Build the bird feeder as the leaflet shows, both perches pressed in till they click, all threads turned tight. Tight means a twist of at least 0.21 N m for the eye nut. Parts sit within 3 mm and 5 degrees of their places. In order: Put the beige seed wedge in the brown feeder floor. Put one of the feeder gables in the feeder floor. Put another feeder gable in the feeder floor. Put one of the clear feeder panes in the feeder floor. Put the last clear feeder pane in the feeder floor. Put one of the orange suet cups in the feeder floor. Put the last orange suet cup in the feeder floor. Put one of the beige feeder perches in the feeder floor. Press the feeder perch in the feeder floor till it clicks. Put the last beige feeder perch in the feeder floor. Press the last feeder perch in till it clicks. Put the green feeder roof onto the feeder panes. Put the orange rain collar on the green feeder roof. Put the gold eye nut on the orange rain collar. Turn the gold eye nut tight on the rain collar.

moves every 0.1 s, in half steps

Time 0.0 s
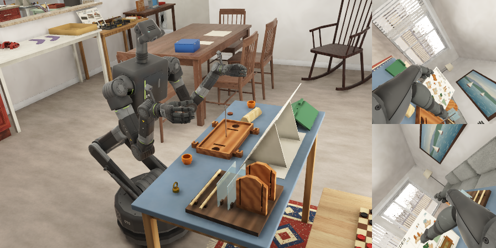C526 R497639578600491502501492400096t515488623i521606624m504606625r487607622l472604602e431717631 L561651719483487402402511515096t515512623i521394624m504394625r487393622l472396602e492719767

R497498500 L497498500
R497494500 L497494500
R496482501e506484508 L497484500e496484515
R496468501499500498500e506468515 L497468500499500498500e492466523
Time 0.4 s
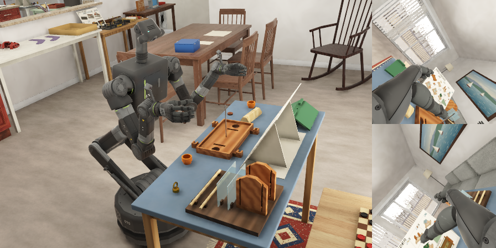C526 R497637578600491502501492400096t515488623i521606624m504606625r487607622l472604602e432716631 L561649719483487402402511515096t515512623i521394624m504394625r487393622l472396602e492719768

R497456502e503452522 L496456501e487450526
R496450501e504446519 L495448503e490444524
R497440500e509440513 L497440502e497440524
R499442498e508440511 L499440498e499442520
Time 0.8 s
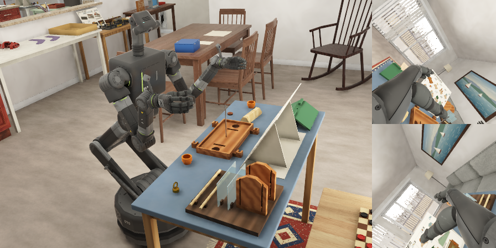C526 R496626578599490502501492400096t515488623i521606624m504606625r487607622l472604602e433706634 L560638720483486402402512515096t515512623i521394624m504394625r487393622l472396602e491708773

R499448498e502444513 L499448498e496444515
R499456498e496448515 L499454498e492448510
R499454498e498448514 L499452498e492448510
R499452498e499448513 L499452498e495448511
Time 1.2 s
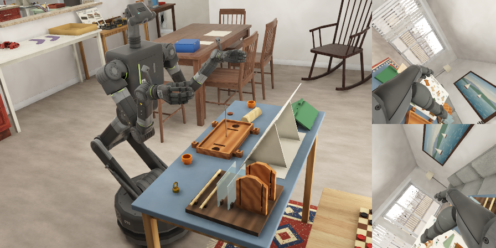C526 R496618578599490502501492400096t515488623i521606624m504606625r487607622l472604602e434695637 L560630720483486402402512515096t515512623i521394624m504394625r487393622l472396602e490697775

R499456498e498450511 L499454498e495450511
R499458498e496452512 L499456498e496450508
R500458497e496450512 L500456497e496450508
R500454497e500448510 L500454497e497448509
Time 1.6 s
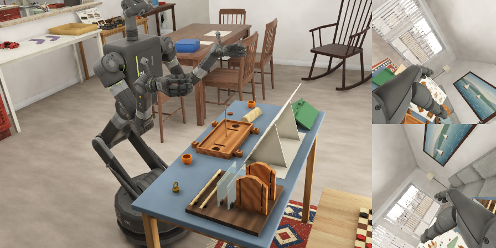C526 R497610578599490502501492400096t515488623i521606624m504606625r487607622l472604602e433685639 L560621719483486402402512515096t515512623i521394624m504394625r487393622l472396602e489687777

R500454497e500448510 L500454497e497448509
R499456498e500450510 L499454498e496450508
R498458497e501450509 L499454498e497450509
R499458496e501452509 L498456497e497450509
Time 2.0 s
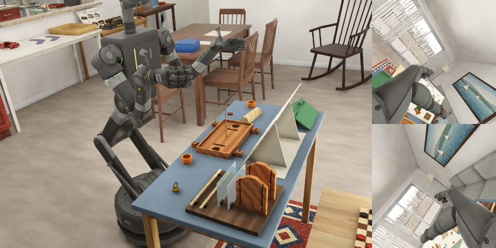C526 R497600578600490502501492400096t515488623i521606624m504606625r487607622l472604602e433675641 L560611719483486402402512515096t515512623i521394624m504394625r487393622l472396602e489677779

R500460497e501452509 L499458496e495450511
R500466497501500502500e498456514 L500464497501500502500e491454509
R499476498e496466515 L500474497e491462509
Re498482511 L499488498e493478507
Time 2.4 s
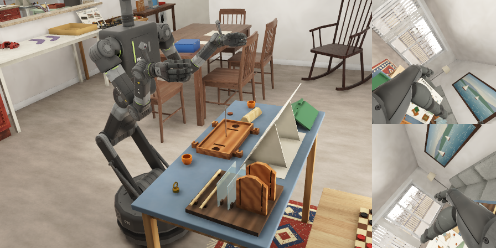C526 R497594578600491502501492400096t515488623i521606624m504606625r487607622l472604602e433667643 L561605719483487402402511515096t515512623i521394624m504394625r487393622l472396602e487668781

hold
hold
hold
hold
hold
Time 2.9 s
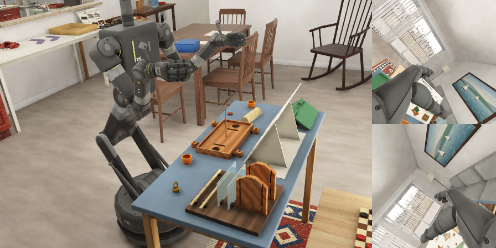C526 R497594578600491502501492400096t515488623i521606624m504606625r487607622l472604602e433666644 L561605719483487402402511515096t515512623i521394624m504394625r487393622l472396602e487668781

B502498503
B508492514
B517482531
B527473547
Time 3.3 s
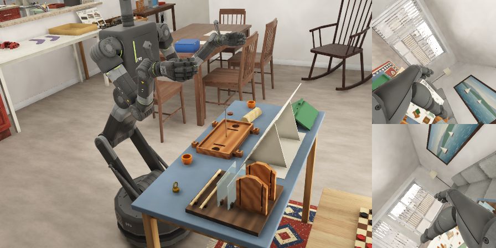C526 R505593578599491508507492401096t515488623i521606624m504606625r487607622l472604602e436666639 L560605722489486402401511509096t515512623i521394624m504394625r487393622l472396602e484668779

B535466559
B539463566
B542461570
B539463566
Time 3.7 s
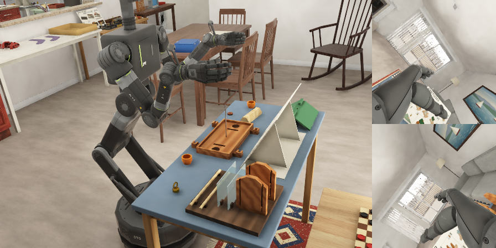C526 R534594570596491527526492404096t515488623i521606624m504606625r487607622l472604602e454666621 L560605723508487401401511490096t515512623i521394624m504394625r487393622l472396602e475668768

B534467559
B527473547
B518482531
B508492514
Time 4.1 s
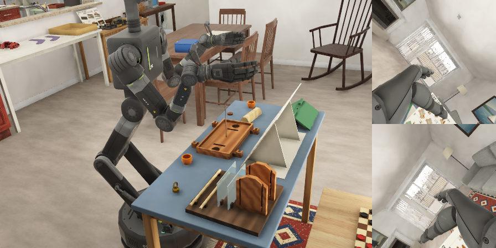C526 R554595570592491539538493408096t515488623i521606624m504606625r487607622l472604602e469666610 L561605725520487403403511478096t515512623i521394624m504394625r487393622l472396602e469668758

hold
R494494510
hold
hold
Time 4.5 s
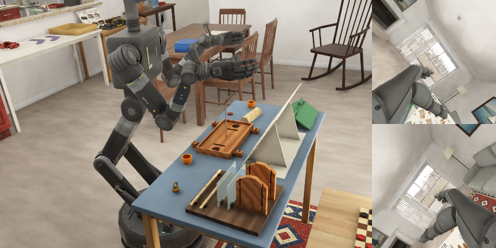C526 R553594573592491539538492408096t515488623i521606624m504606625r487607622l472604602e469666610 L560605727520486403403511478096t515512623i521394624m504394625r487393622l472396602e469668757

hold
hold
hold
hold
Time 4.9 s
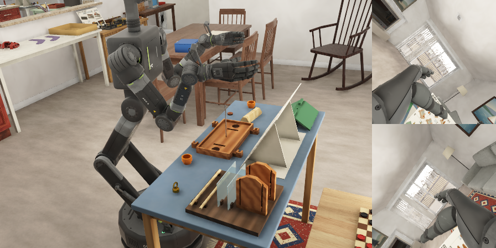C526 R553594572592491538538492408096t515488623i521606624m504606625r487607622l472604602e469666609 L560605726520487403403511478096t515512623i521394624m504394625r487393622l472396602e469668757

hold
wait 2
Lr500501500
Li501500500m501500500r500518501l500505503
Li502500500r501547490l503533506
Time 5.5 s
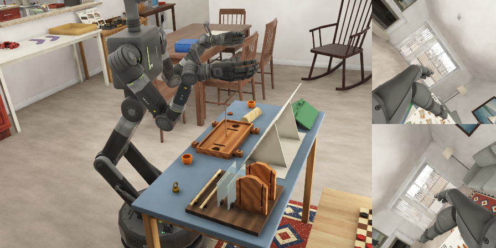C526 R553594572592491538538492408096t515488623i521606624m504606625r487607622l472604602e470666609 L560605727520487403403511478096t515512623i521394624m504394625r487398622l472397603e469668757

Li502500500m502500500r502563461l507560489
Lr502544450l507558460
Lr501518457l502530455
Ll500506469
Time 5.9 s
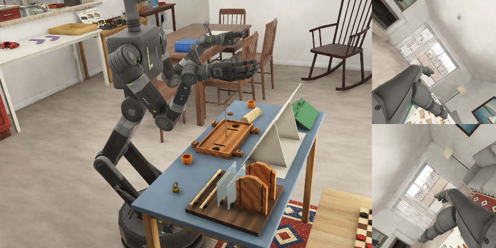C526 R553594572592491538538492408096t515488623i521606624m504606625r487607622l472604602e469666610 L560605727520487403403511478096t515512623i523394624m506394625r489459574l478463572e469668757

Lr501501493l501498489
Lt500498501i501505501m500502500r501500498l501499496
L504508493506502499500t500493501i501511501m500508500
L509522486512504497500t500489501i500514501m500512500
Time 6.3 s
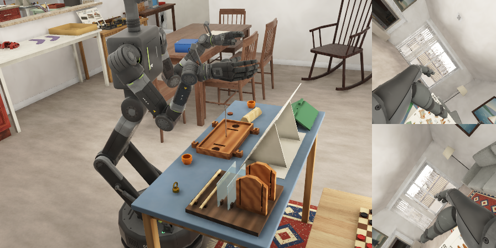C526 R553594572592491538538492408096t515488623i521606624m504606625r487607622l472604602e469666610 L560606726520488403403512479096t515510624i524400625m506397625r490460567l479461560e469667757

L515540478520506497500t500487501i500512500m500512500
L518556473528510495500t500488500i500504500m500512500
L520564471535512494500t500495500i500504500m500505500
L520564473537512493500t500495500i500503500m500505500
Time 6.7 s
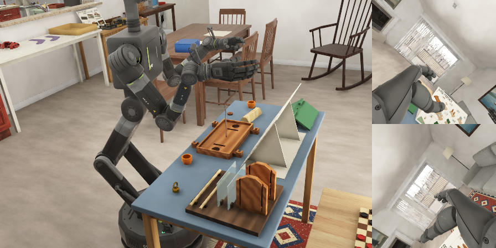C526 R553594572592491538538492408096t515488623i521606624m504606625r487607622l472604602e469666610 L564617722514504401402518487069t515495624i524411626m506411625r490460566l479461560e471667758

L518562473537512493500t500491500i500506500m500504500r500500499l500500499
L516562474537512493500t500499500i500501500m500502500
L516558474537512493500t500492500i500504500m500504500
L516558474540512495500t500503500i500499500m500499500
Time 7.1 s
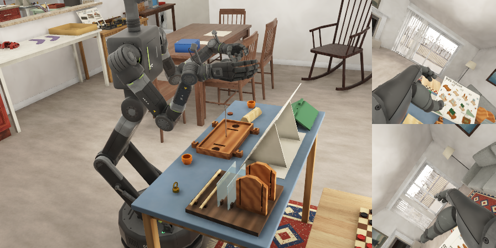C526 R553594572592491538538492408096t515488623i521606624m504606625r487607622l472604602e470666609 L567630717506528404403524501061t515491625i524415626m506414625r490460566l479461559e474664761

L516556474540512495500m500499500r500500501
L515556476537512493500
L515554476537512493500i500499500
L516554474537512493500
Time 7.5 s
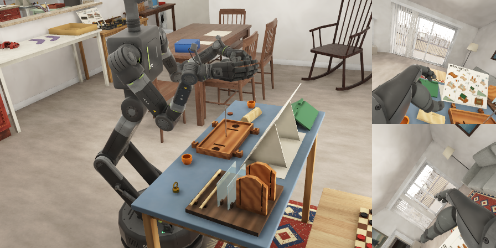C526 R553594572592491538538492408096t515488623i521606624m504606625r487607622l472604602e470666610 L570643713500551414405527515064t515493625i524414626m506414625r490460566l479461559e478661764

L514554474537512493500
L514554474537512493500
L514554474537512493500
L516554472537512493500
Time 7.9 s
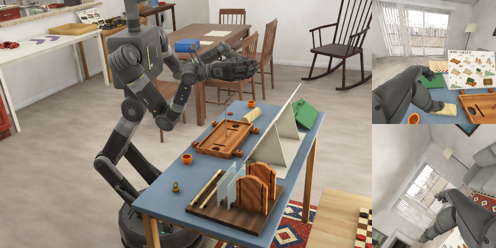C526 R553594572592491538538492408096t515488623i521606624m504606625r487607622l472604602e470666610 L573655709497571430408525530064t515493625i524414626m506414625r490460566l479461559e483658765

L516556472537512493500
L516556472537512493500
L516558472537512493500
L515560470537512493500
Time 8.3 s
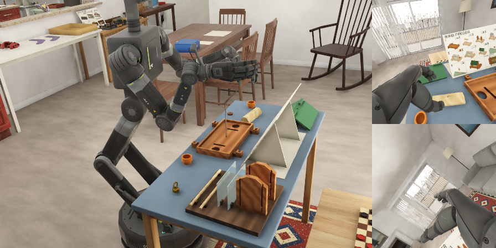C526 R553594572592491538538492408096t515488623i521606624m504606625r487607622l472604602e470666610 L576667704495587451412520544064t515493625i524414626m506414625r490460566l479461559e489656764

L515564470537512493500
L517566469537512491500
L519570467537512491500
L519572467537512493500
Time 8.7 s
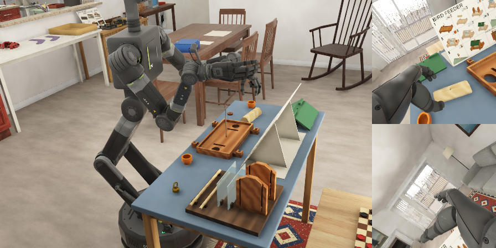C526 R553594572592491538538492408096t515488623i521606624m504606625r487607622l472604602e470666610 L580681699496597474417512555064t515493625i524414626m506414625r490460566l479461559e495656759

L519574467535510494500
L517574467534510494500
L512562474525508494500
L506546484518506496500
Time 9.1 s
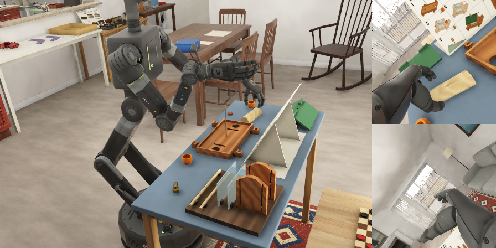C526 R553594572592491538538492408096t515488623i521606624m504606625r487607622l472604602e470666610 L584696694499600496422501562064t515493625i524414626m506413625r490460566l479461559e500657751

L503524493
hold
hold
hold
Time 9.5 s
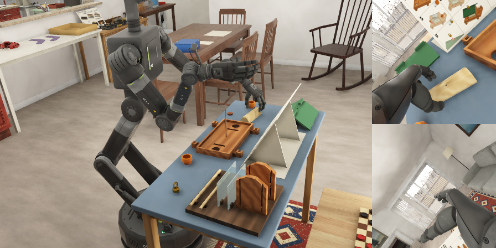C526 R553594572592491538538492408096t515488623i521606624m504606625r487607622l472604602e470666610 L584699693500600499422500563064t515493625i524414626m506413625r490460566l479461559e501657750

hold
hold
L498496499
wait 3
L498498500502500500500
L496502501
L496506499
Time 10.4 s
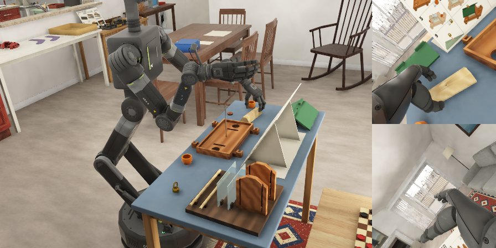C526 R553594572592491538538492408096t515488623i521606624m504606625r487607622l472604602e470666609 L584699693500600500422500563064t515493625i524414626m506413625r490460566l479461559e501657750

L496510499
L498510499
L498510500
L498508500
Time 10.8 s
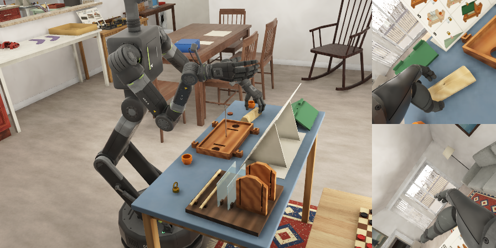C526 R553594572592491538538492408096t515488623i521606624m504606625r487607622l472604602e470666609 L584702693500600500422500563064t515493625i524414626m506413625r490460566l479461559e500658749

L498508500
L498508499
L498510499501500498500
L498510499
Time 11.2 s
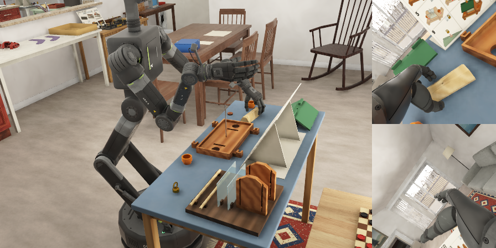C526 R553594572592491538538492408096t515488623i521606624m504606625r487607622l472604602e470666609 L584704693501600501422500563064t515493625i524414626m506413625r490460566l479461559e499658749

L498510500
L498508500
L498508500
L498508499
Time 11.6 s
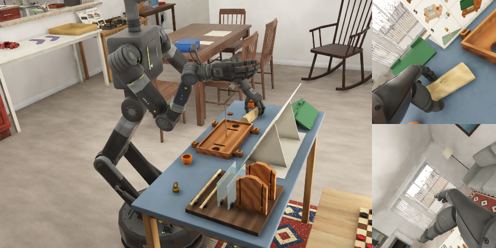C526 R553594572592491538538492408096t515488623i521606624m504606625r487607622l472604602e470666609 L584706694501600501422500563064t515493625i524414626m506413625r490460566l479461559e499659749

L498508499
L498506499
L498504500
L498502500
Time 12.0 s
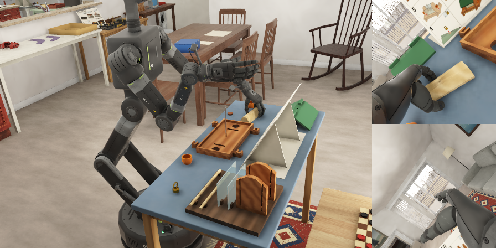C526 R553594572592491538538492408096t515488623i521606624m504606625r487607622l472604602e470666609 L584708694501600501422500563064t515493625i524414626m506413625r490460566l479461559e499659748

L498502499
L498504499
L498506499
L498498499
Li500499500m501500500
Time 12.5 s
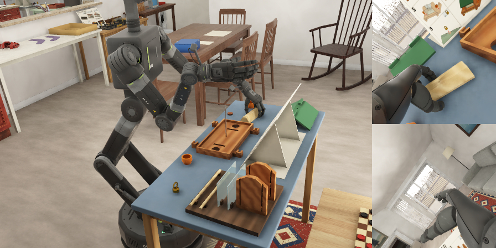C526 R553594572592491538538492408096t515488623i521606624m504606625r487607622l472604602e469666610 L584708693501600501422500563064t515493624i524414626m506414625r490460566l479461559e499659748

hold
L498498500
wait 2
Lt500495500i500504500m500505500
L500498500
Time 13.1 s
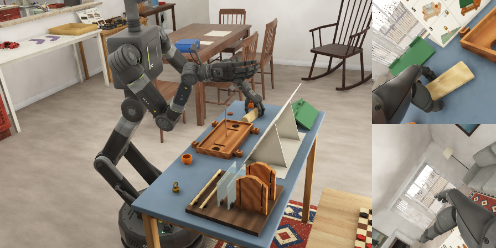C526 R553594572592491538538492408096t515488623i521606624m504606625r487607622l472604602e470666609 L584708693501600501422500563060t515491625i524415626m507416625r490460566l479461559e499659748

Li500504500m499505500
Lt500496500i500505500m499505500
L498498500t500496500i500505500m500505500
Lt500496500i500505500m500505500
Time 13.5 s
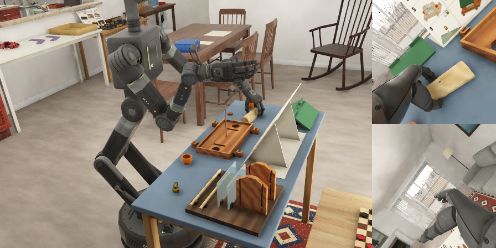C526 R553594572592491538538492408096t515488623i521606624m504606625r487607622l472604602e470666609 L584708694501600501422500563051t515487625i524420626m506422625r490460566l479461559e499659748

Lt500496500i500505500m500501500
Lt500501500i500505500m500499500
Lt500497500i500502500m500502500
Lt500488498i499505499m500507498r500500498l500500499
Lt501478496i499509498m500511497r500500497l501500497
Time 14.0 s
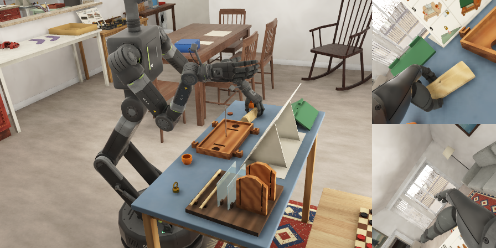C526 R553594572592491538538492408096t515488623i521606624m504606625r487607622l472604602e470666609 L584708694501600501422500563048t515485624i524422625m506423625r491460565l478461559e499659748

Lt501476495i499511498m500511497
L498494500t502476495i499513498m500512497r500500497
L498480499r499500497l500500498
L497460497l500500498
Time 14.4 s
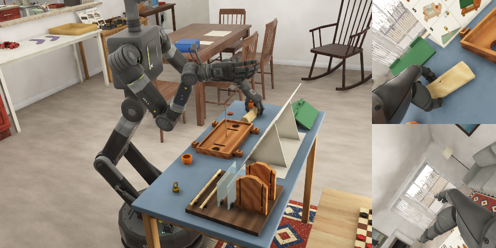C526 R553594572592491538538492408096t515488623i521606624m504606625r487607622l472604602e470666609 L584706694501600501422500563046t515485624i524423625m507423625r490460562l479461556e499659749

L490434484r500500497l500499498
L479414470498498500500
L466404453498496500500r500499497l500499498
L458400442
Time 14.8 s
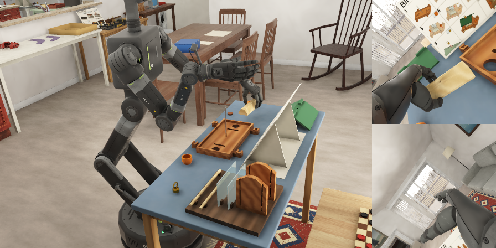C526 R553594572592491538538492408096t515488623i521606624m504606625r487607622l472604602e470666609 L579690687501600500421501562046t516485624i524423625m507423625r490459559l479459553e500658750

L454402437500496502500
L454404437499494502500r500499498l500499498
L453406433499494502500
L451410431499494502500
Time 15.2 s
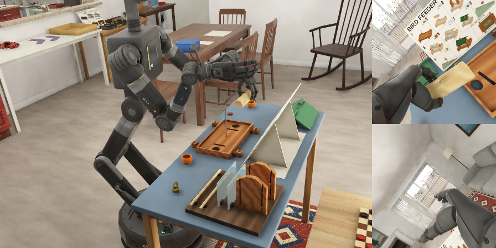C526 R553594572592491538538492408096t515488623i521606624m504606625r487607622l472604602e470666610 L571674676500600499419500559046t516485624i524423625m507423625r490458557l478458551e504657744

L448414428499494502500i499512498r500499499
L445418425499494502500
L442430419498494500500
L438440412498492500500
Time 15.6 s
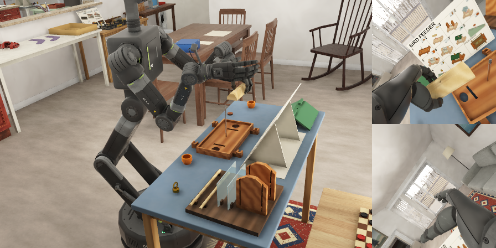C526 R553594572592491538538492408096t515488623i521606624m504606625r487607622l472604602e470666610 L560658660499600498417501555046t516484624i524423625m507423625r490458556l478458551e510655732

L433458407499492502500
L430470404499492502500e525482430
L428488406e532468453
L437502418498494500500e534462471
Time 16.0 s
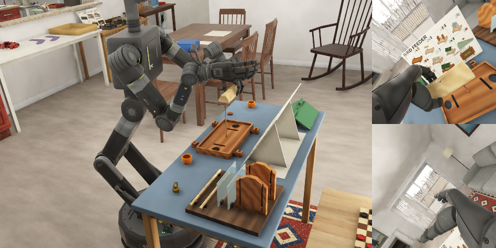C526 R553594571592491538538492408096t515488623i521606624m504606625r487607622l472604602e470666610 L546653641499600498414500551046t516484624i524423625m507423625r490458556l478458551e515652719

L456518443e525472486
L474524469e516482500
L489518490e508492508
Le503496505
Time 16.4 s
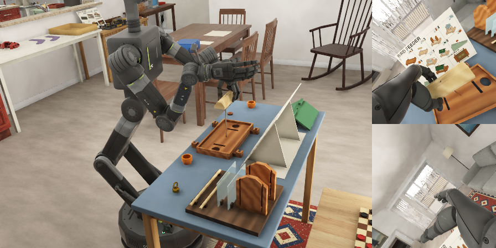C526 R553594571592491538538492408096t515488623i521606624m504606625r487607622l472604602e470666609 L542657635499600497413500550046t516484624i524423625m507423625r490458556l478458551e519648718

hold
hold
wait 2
L497498503
hold
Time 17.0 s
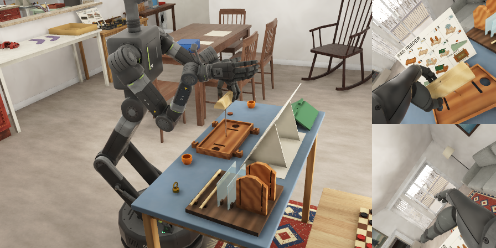C526 R553594571592491538538492408096t515488623i521606624m504606625r487607622l472604602e470666609 L542657635498600497413500550046t516484624i524423625m507423625r490458556l478458551e519648718

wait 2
L499500502502502500500
L499502502501504498500
L499502502
hold
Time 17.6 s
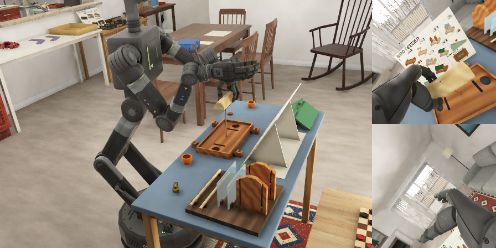C526 R553594571592491538538492408096t515488623i521606624m504606625r487607622l472604602e470666609 L542658635499600498414501551046t516484624i524423625m507423625r490458556l478458551e519648719

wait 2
L496498501
L496498501500502500500
L498500499
L498504500
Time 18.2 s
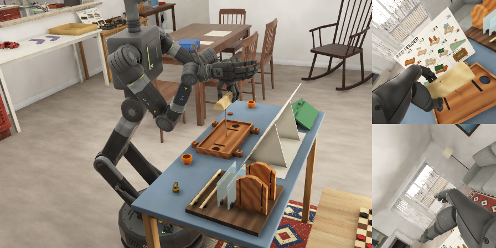C526 R553594571592491538538492408096t515488623i521606624m504606625r487607622l472604602e470666609 L541658635499600498415500552046t516484624i524423625m507423625r490458556l478458551e518648719

L498508500498500500500
L499510502
L499510502
L499510502
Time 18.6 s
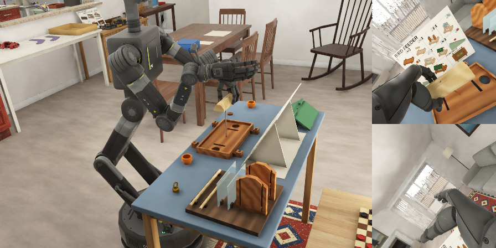C526 R553594571592491538538492408096t515488623i521606624m504606625r487607622l472604602e470666609 L541661635499600497415501552046t516484624i524423625m507423625r490458556l478458551e518649720

L498510500
L498510500
L498510500
L499510502
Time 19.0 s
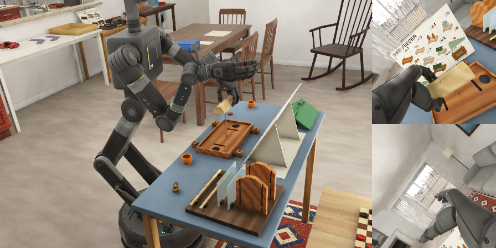C526 R553594571592491538538492408096t515488623i521606624m504606625r487607622l472604602e470666609 L541663635499600497415501552046t516484624i524423625m507423625r490458556l478458551e517650720

L499506502
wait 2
L496498501
hold
L498498500
hold
L498506500
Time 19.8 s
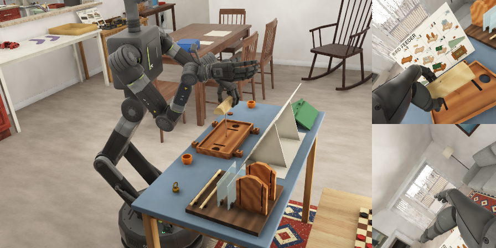C526 R553594571592491538538492408096t515488623i521606624m504606625r487607622l472604602e470666609 L541664635499600497415501552046t516484624i524423625m507423625r490458556l478458551e516651721

L498518500
L498534500
L499542502
L499546502
